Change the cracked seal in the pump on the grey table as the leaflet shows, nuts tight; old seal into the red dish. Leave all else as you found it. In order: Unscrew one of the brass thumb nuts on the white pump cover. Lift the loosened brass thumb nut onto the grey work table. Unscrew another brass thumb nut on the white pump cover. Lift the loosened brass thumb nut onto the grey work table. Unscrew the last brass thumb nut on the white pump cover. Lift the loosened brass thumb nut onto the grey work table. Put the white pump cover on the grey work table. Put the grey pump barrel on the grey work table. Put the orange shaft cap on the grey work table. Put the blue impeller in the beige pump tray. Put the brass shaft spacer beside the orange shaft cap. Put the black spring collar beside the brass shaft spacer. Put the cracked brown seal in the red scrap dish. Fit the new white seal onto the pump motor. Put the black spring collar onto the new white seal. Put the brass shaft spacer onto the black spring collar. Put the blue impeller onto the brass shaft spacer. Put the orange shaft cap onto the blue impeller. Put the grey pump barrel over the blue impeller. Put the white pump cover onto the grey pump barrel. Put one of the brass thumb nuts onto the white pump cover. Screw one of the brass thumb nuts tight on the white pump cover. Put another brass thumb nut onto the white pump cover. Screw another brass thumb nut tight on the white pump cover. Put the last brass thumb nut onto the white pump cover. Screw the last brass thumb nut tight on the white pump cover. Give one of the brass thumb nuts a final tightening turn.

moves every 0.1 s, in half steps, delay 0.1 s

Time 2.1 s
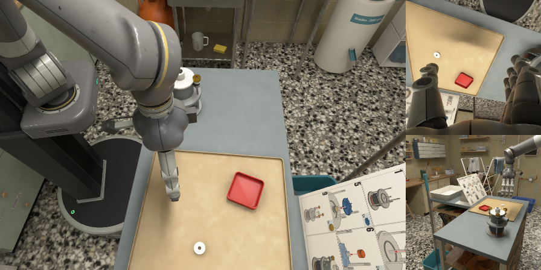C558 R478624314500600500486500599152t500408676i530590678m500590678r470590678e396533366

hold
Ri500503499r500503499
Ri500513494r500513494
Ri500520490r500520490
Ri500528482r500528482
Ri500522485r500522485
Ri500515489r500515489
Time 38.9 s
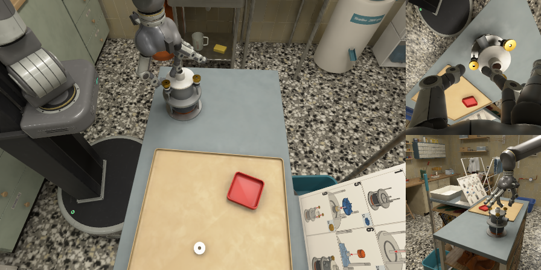C558 R468628381500600500587500549036t500470676i530624657m500529678r470623658e375529392

R500500500500596500500
R500500500500596500500
R500500500500594500500
R500500500500594500500
R501500502500596500500
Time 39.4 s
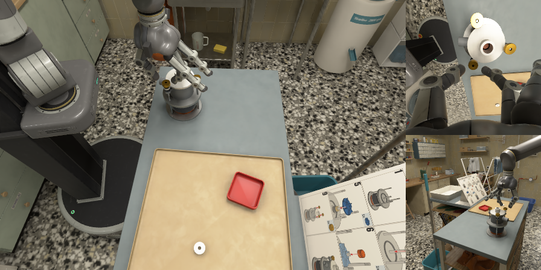C558 R468628381500600500594500467036t500470676i530624657m500529678r470623658e375530394

R500500500500596500500e500502516
R500502500500596500500
R500504500500596500500
R500506500500582500500
R500512500500546500500
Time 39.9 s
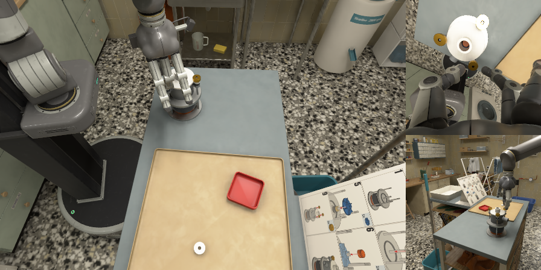C558 R468628381500600500529500404036t500470676i530624657m500529678r470623658e375530397

R500518500
R500518500
R500512500
R500506500
hold
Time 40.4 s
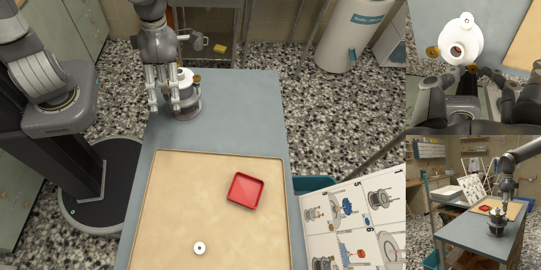C558 R468632381500600500509501400036t500470676i530624657m500529678r470623658e377530396

R499502498
hold
R500500500
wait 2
Rt500506500m500495500r500502498
hold
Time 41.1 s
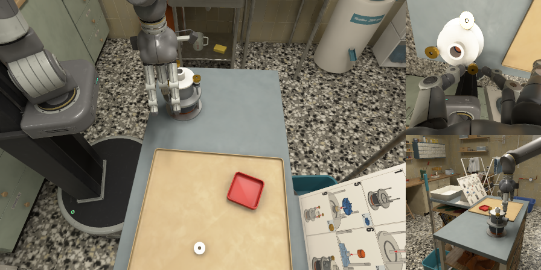C558 R468633381500600500509500400034t500470676i530624657m500528678r470623659e377530396

Rm500495500
Rt500506500m500495500r500502498
Rt500501500m500495500
Rm500495500
Rt500502499m500499500
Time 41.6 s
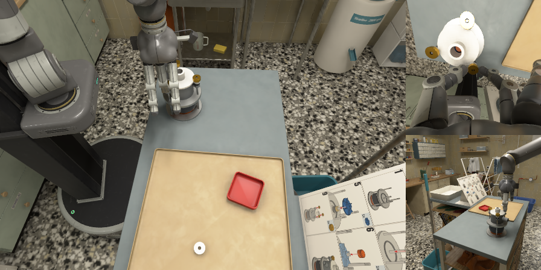C558 R468633381500600500509500400023t500475676i530624657m500521678r470622660e377530396

Rt500506498i500499501m500495498r500502498
Rt500510497i500493506m500490496r500498502
Rt500512496m500486494r500494505
R500500500500488500500i500492506r500492507
R500500500500452500500i500492506r500492506
R500500500500418500500i500492506r500493505
R502500499500406500500i500492505r500494504
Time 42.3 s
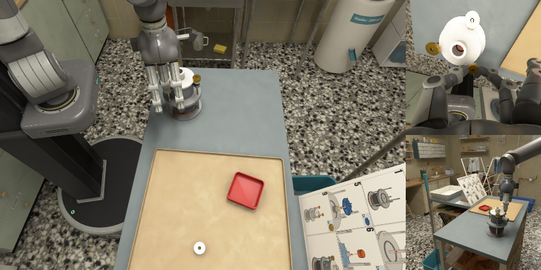C558 R468633381500600500534500406020t500477676i530614665m500520677r470612667e377530395

R502500499500404500500i500492505r500494504
R500500500500404500500i500492505
R500494500499418498500i500492505r500496502
R500478500500454500500i500492505
R502460499e492500517
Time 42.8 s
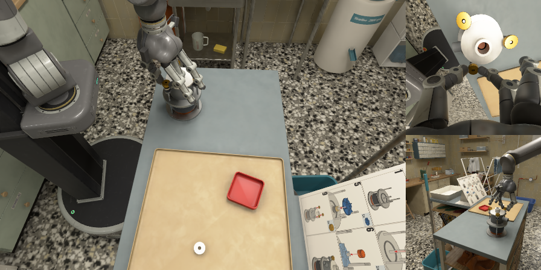C558 R468632381500600500593500463020t500477676i530602673m500520677r470605672e376530393

R509450502i500497501r500496502
R521446507500504500500
R539454512500504500500m500486495r500495502
R556464516500506500500i500497501r500496502
R579474522501508502500
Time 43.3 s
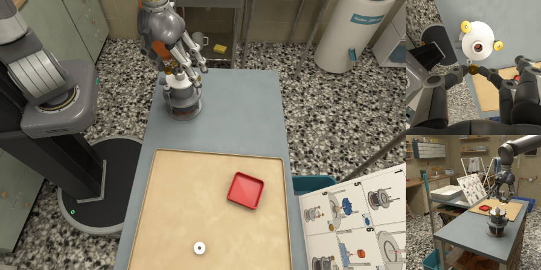C558 R475619383500600500593500463020t500477676i530597675m500520677r470599674e380529390

R592484526500508500500r500496502
R597500527500510500500
R593512530500510500500
R587542528501510498500
R577578522501514498500
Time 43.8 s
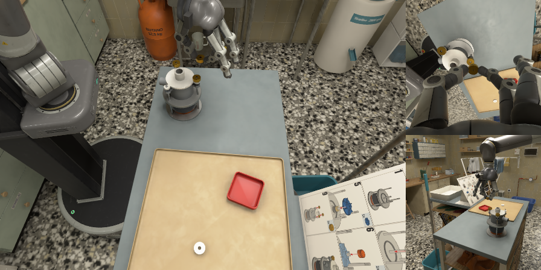C558 R500618390499600500589501454020t500477676i530595676m500520677r470595676e408536369

R559604517499514498500
R541616514499512496500e564536476
R525618508501512496500
R514614505501510498500
R507602502501508498500
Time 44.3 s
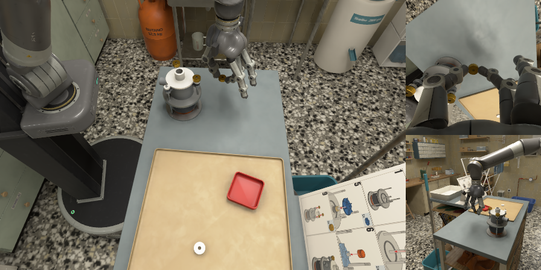C558 R513648394499600500582501443020t500477676i530595676m500520677r470595676e427547363

R502588501499506496500
R499570498499504496500
R498556501
R498538499e511514489
R498520499e506510490
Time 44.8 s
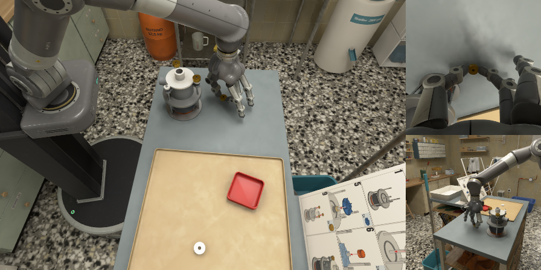C558 R514668395500600500580500440020t500477676i530595676m500520677r470595676e433552362

R499508498e503504497
R500504500e502500499
R500502500
hold
hold
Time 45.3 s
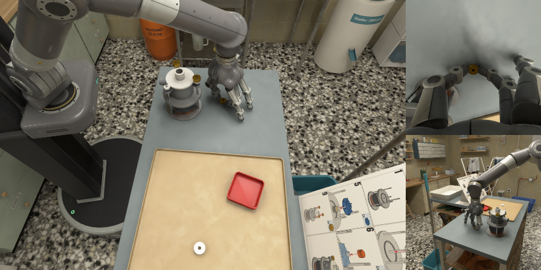C558 R514671395500600500580500440020t500477676i530595676m500520677r470595676e434553361

R500500500t500509497m500487496
Rt500504499m500494498
Rt500499500m500501500
Rt500498500m500502500
Rt500497500m500502500
Rt500496500m500503500
Rt500494500i500511494m500505500r500511494
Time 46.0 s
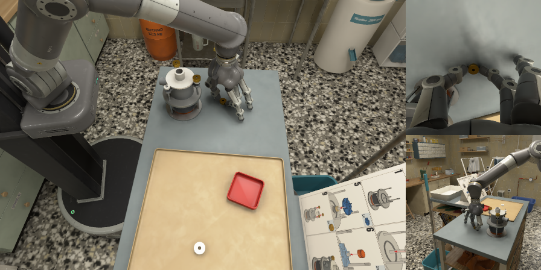C558 R514671395500600500580500440025t500475676i530595676m500523678r470595676e434553361

Ri500519489r500517491
Ri500520488r500517490
Ri500518488m500502500r500516489
Ri500513491r500511491
R500488500i500509493r500511491
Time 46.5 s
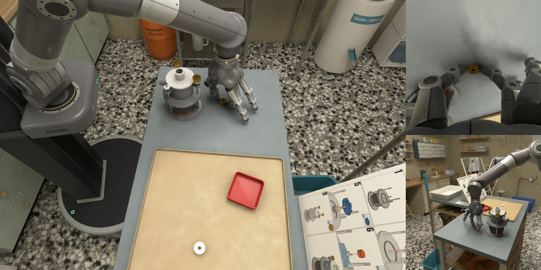C558 R514671395500600500580500440035t500469676i530618663m500528678r470615665e434553361

R500472500
R498448499
R498428499
R496408499r500501499
R493392498
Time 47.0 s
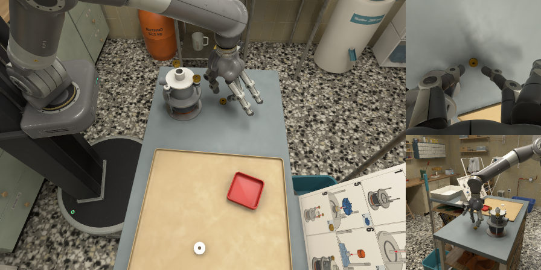C558 R514660394501600500580499440036t500469676i530624657m500529678r470624658e429549362

R486382495e453470511
R477382492501498502500
R461394488
R446412484501496502500
R435440476
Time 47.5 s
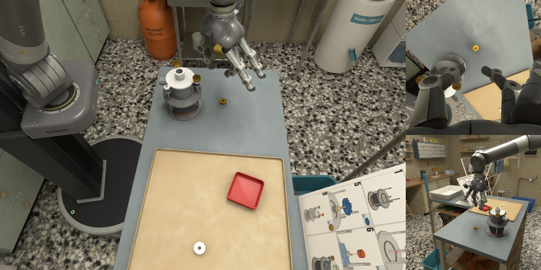C558 R508629393501600500581499441036t500469676i530624657m500529678r470624657e414539367

R430468473
R443496480499498502500
R459516486
R479522491
R493518496
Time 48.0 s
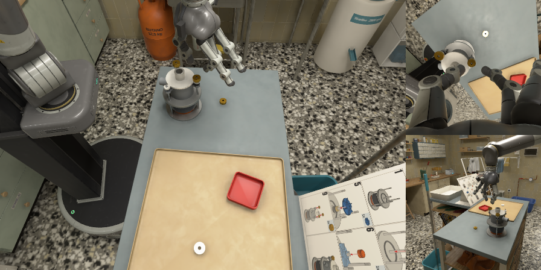C558 R492623387501600500582499443036t500469676i530624657m500529678r470624657e395532375

R498510499501500502500
R500506500
hold
hold
hold
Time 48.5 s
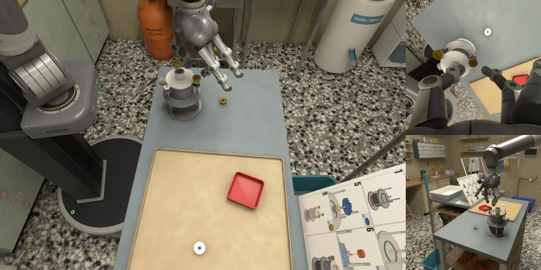C558 R491625387500600500582500443036t500469676i530624657m500529678r470624657e396532375

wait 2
R501502502500540500500t500506500m500494500
R499506502500578500500t500512500m500488500
R499508502500590500500t500512500m500488500
R500506500500590500500t500502500m500498500
R500504500500590500500t500511496i500497502m500484494r500497503
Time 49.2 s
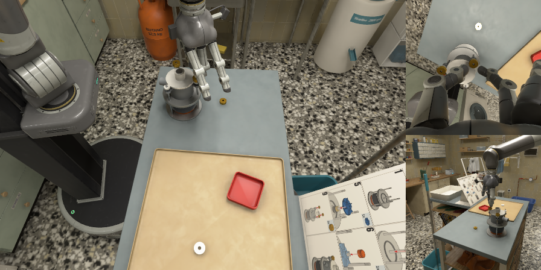C558 R491626387500600500530500405016t500479676i530624657m500518678r470624657e396532376

R500506500500590500500t500504500i500501500m500496500r500501500e499500498
R500506500500590500500t500512496i500499501m500483494r500498502
R499506498500590500500t500523489i500495504m500468482r500495504
R500506500500588500500t500502500i500501500m500497500r500500499
R501506502500588500500t500506498i500492506m500492497r500497502
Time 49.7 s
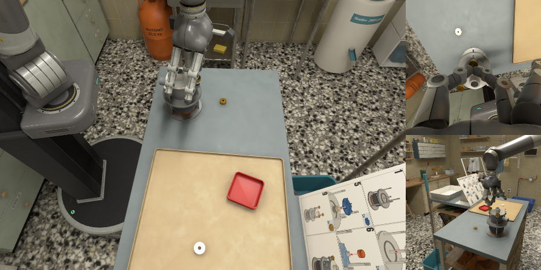C558 R491628387500600500453500412000t500488673i530621660m500505674r470619662e397532377

R500506500500590500500t500495502i500504497m500509504r500507494
R500508500498590501500t500496502r500505496
R500510500498590501500r500505496
R500514500499576498500r500505496
R500510500499510498500
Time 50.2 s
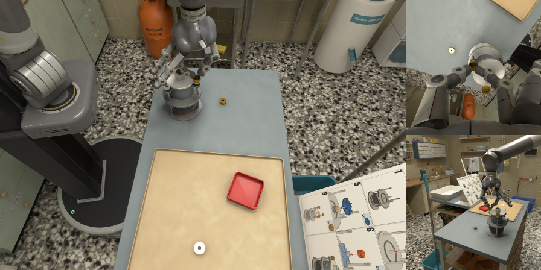C558 R491630387500600500402500478007t500484676i530625657m500514678r470621660e397532378

R500508500500438500500e503502489
R502508499500406500500t500501500m500501501r500503497e505502486
R501506498500402500500
R501506498500402500500m500502502
R502506499500400500500r500504497
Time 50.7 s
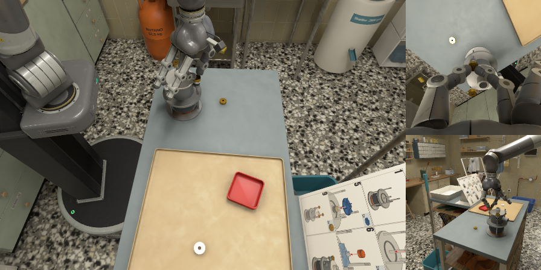C558 R491631387500600500433500426005t500484676i530625657m500513677r470622659e397532377

R502506499500400500500m500503503
R502506499500402500500r500502498
R502508499502402499500e504502484
R502508499502402499500
R502508501501402502500m500504503
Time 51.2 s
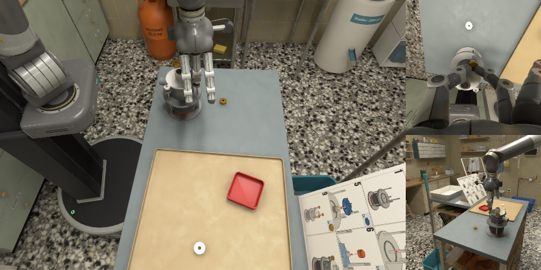C558 R491631386500600500529500404004t500484676i530625657m500511677r470625657e397532374

R503508503501402502500
R502508501502402499500m500505503
R501508502502402499500
R501508504501400502500m500506503e505504482
R501508504501398502500m500506503e508506477
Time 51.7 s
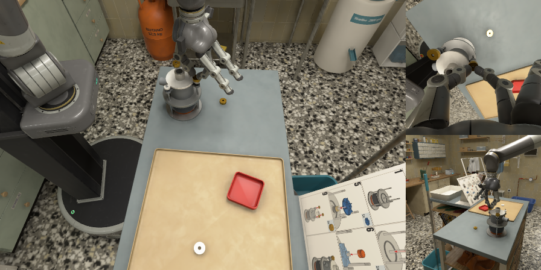C558 R491630387501600499594499467004t500484676i530625657m500512678r470625657e398533372

R501508502501398502500m500507503e506506478
R499508502501398502500
R499508502501398502500
R499508502501398502500m500508503
R499510502501398502500e509508471
